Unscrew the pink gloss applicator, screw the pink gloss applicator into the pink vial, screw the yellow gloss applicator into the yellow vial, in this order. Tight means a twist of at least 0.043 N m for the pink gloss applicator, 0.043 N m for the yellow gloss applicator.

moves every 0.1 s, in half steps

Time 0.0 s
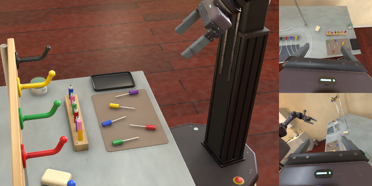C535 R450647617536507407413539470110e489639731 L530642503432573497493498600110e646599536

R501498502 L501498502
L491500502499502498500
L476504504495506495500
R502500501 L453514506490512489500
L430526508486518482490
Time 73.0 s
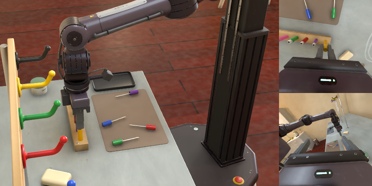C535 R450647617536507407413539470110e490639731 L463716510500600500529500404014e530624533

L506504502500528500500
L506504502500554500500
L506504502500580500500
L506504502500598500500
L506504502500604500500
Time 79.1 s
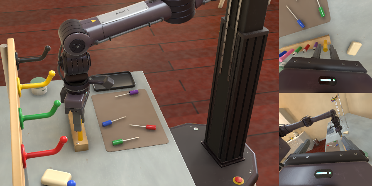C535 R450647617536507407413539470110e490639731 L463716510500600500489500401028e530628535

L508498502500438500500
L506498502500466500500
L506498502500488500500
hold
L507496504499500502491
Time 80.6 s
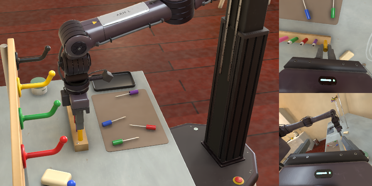C535 R450647617536507407413539470110e490639731 L463716510500600500523500403014e529629535

L506498502500566500500
L506498502500590500500
L506498502500602500500
L506498502499604502500
L505498503499604502500
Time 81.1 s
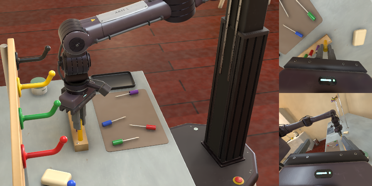C535 R450647617536507407413539470110e490639731 L463716510500600500444500417014e530627534

L505498503500604500500e493482504
L505498503500604500500
L506498502500604500500
L506498502500604500500
L506498502500604500500
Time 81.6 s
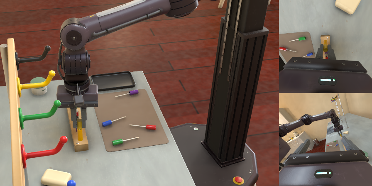C535 R450647617536507407413539470110e490639731 L463716510500600500400500502014e530623533

L506498502500604500500
L506498502500604500500
L506498502500604500500
L505498503500604500500
L506498502500604500500
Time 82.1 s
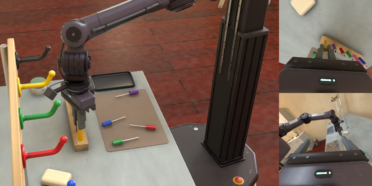C535 R450647617536507407413539470110e490639731 L463716510500600500447500585014e530618532

L506498502500604500500e494496509
L506498502500604500500e494506509
L506498502500604500500e494510509
L506498502500604500500
L506498502500602500500e492506508
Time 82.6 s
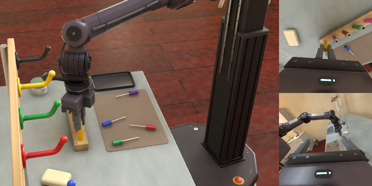C535 R450647617536507407413539470110e490639731 L463716510500600500543500590014e530616532

L505498503500586500500
L505498503500564500500e494508509
L505498503500536500500
L505498503500512500500
hold
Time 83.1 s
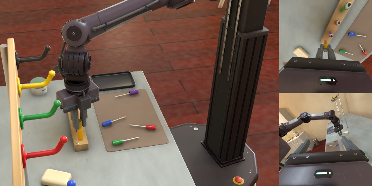C535 R450647617536507407413539470110e490639731 L463716510500600500581500558014e530617532

hold
L505498503502500501514
hold
L505498503500498500500
hold
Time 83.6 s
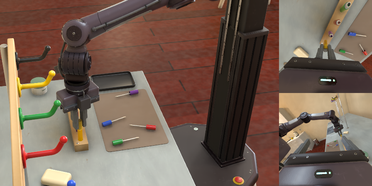C535 R450647617536507407413539470110e490639731 L463716510500600500582500558016e530617532

hold
hold
L504498499500492500500
L504498499500472500500
L504498501500446500500
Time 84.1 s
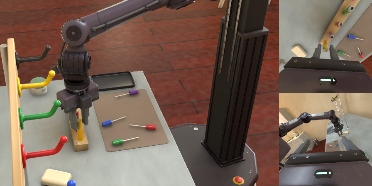C535 R450647617536507407413539470110e490639731 L463716510500600500572500570028e530617532

L506498500500420500500
L506500502500404500500
L506498500500398500500
L506500502500396500500
L506498502500396500500
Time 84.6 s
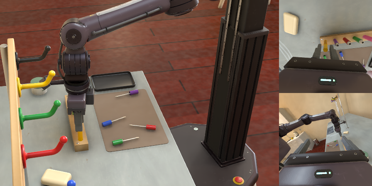C535 R450647617536507407413539470110e490639731 L463716510500600500487500599028e530622533

L506498502500398500500
L506498502500396500500
L507500504500396500500
L505498503500398500500e497506510
L506498502500398500500
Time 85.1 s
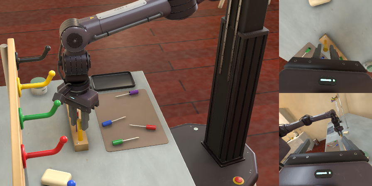C535 R450647617536507407413539470110e490640731 L463716510500600500410500544028e530625533

L506496502498396499500
L508498502500396500500
L508498502500396500500
L508500500500396500500
L505500503500398500500
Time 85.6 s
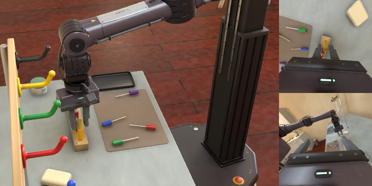C535 R450647617536507407413539470110e490640731 L463717510500600500414500448028e530628534

L506498502500396500500
L507498504500396500500
L507498504500396500500
L508496502500396500500
L508498502500406500500
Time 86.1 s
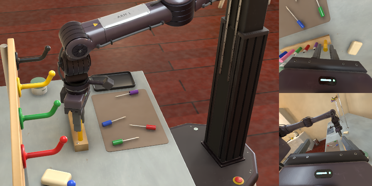C535 R450647617536507407413539470110e490640731 L463716510500600500496500400028e530630535

L508498502500426500500
L507498504500452500500
L506498502500478500500
L506498502499494502500
hold
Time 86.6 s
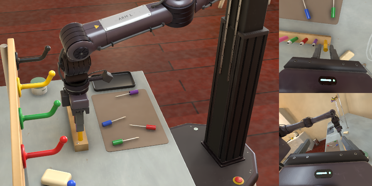C535 R450647617536507407413539470110e490640731 L463717510500600500527500404028e530631535

L508496502500500500492
hold
L505498503500500500492
hold
L508498502500500500492
hold
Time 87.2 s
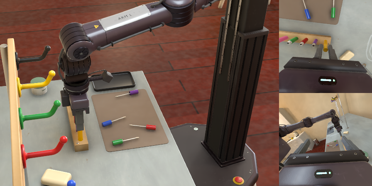C535 R450647617536507407413539470110e490640731 L463717510500600500527500404020e530631535

hold
hold
L506496502499500502494
hold
L506496502500508500494
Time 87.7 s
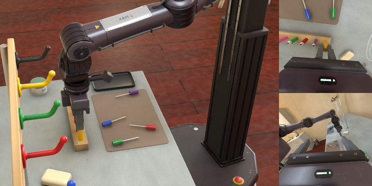C535 R450647617536507407413539470110e490640731 L463717510500600500527500404014e531631534

L506496502500528500500
L505496503500552500500
L506496502500578500500
L506496502500596500500e496488507
L508496502499602502500
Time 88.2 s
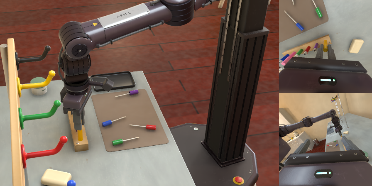C535 R450647617536507407413539470110e490640731 L463717510500600500470500405014e530629535

L506496502500604500500
L506496502500604500500
L505496503500602500500
L506496502500602500500
L506496502500604500500e497484505
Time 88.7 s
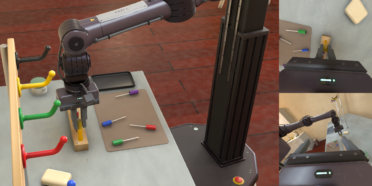C535 R450647617536507407413539470110e490640731 L463717510500600500407500463014e530627534

L506496502500604500500
L506496502500602500500
L506496502500602500500
L506496502500604500500
L506496502500604500500
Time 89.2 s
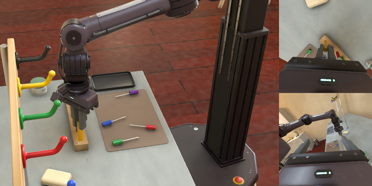C535 R450647617536507407413539470110e490640731 L463717510500600500424500566014e530623533

L506496502500602500500
L506496502500602500500
L506496502500604500500
L506496502500604500500
L506496502500602500500e493494511
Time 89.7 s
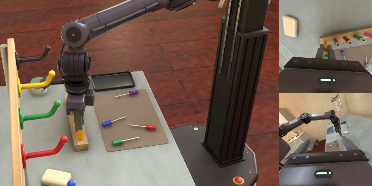C535 R450647617536507407413539470110e490640731 L463717510500600500513500599014e530618532

L505496503500602500500e493504511
L505496503500594500500
L506498502500570500500
L508498502500546500500
L505498503500528500500
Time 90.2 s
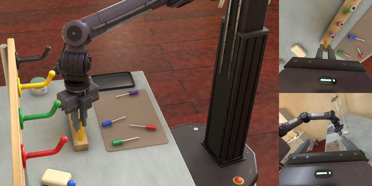C535 R450647617536507407413539470110e490639731 L463717510500600500577500564015e530616532

L505498503500516500500
L505498503500508500500
hold
hold
L505498503502500501514
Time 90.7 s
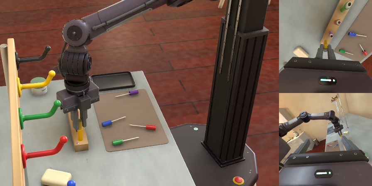C535 R450647617536507407413539470110e490639731 L463717510500600499581500558014e530615532

hold
hold
hold
hold
hold
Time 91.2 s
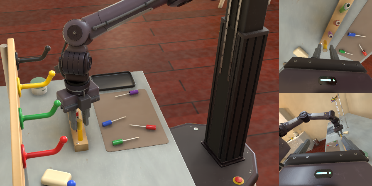C535 R450647617536507407413539470110e490639731 L463717510500600500581500558028e530615532

L504494499
L506484500
L506470502500494500500
L506450502500480500500
L508442502500462500514
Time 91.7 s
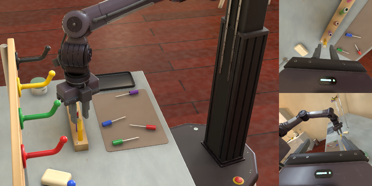C535 R450647617536507407413539470110e490639731 L463708511500600500575500567028e531611530

L510450503500438500500
L513462506501420498540
L515468506501416498540
L514472508500416500540
L517472507500418500540
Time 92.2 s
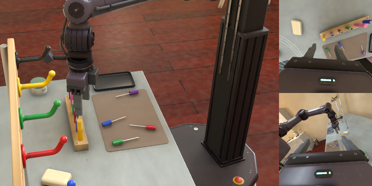C535 R450647617536507407413539470110e490639731 L466699512500600500509500600071e536608526

L515472506500426500540e508492494
L511474505500446500532e502480501
L509480505500468500500e499486502
L505490503500486500500e495498505
L504496501e492504506
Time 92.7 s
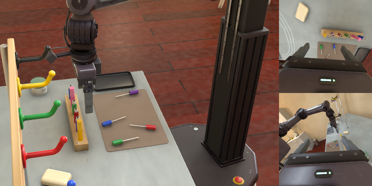C535 R450647617536507407413539470110e490639731 L467694513500600500473500596110e539605523

Le492504506
hold
hold
hold
hold
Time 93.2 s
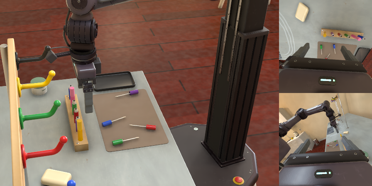C535 R450647617536507407413539470110e490639731 L467694513500600500474500596110e539605523

hold
hold
